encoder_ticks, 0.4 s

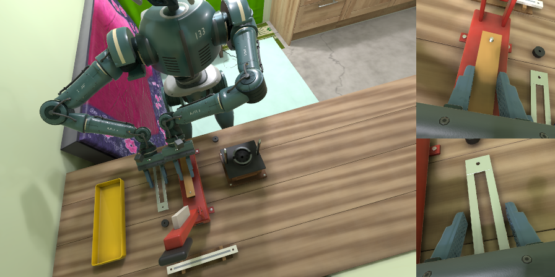R joints 72 65 -116 128 -2 -62 -79, 437 -258 16, 77 -1 -64, -1 -100 1, 52. L joints 87 -9 -108 90 39 -86 -71, 477 -128 98, 76 -1 -66, -2 -100 0, 30. Torso joints 412. Base. Camera 782 -27 803, -52 2 -85, 25 96 -13
2864,2791,732,3508,2023,1344,1151,52,3038,1940,821,3073,2488,1071,1242,30,412,0,0,2048

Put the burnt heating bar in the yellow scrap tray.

2922,2809,762,3567,2118,1310,1092,54,3108,2009,886,3168,2544,1028,1209,22,412,0,0,2048
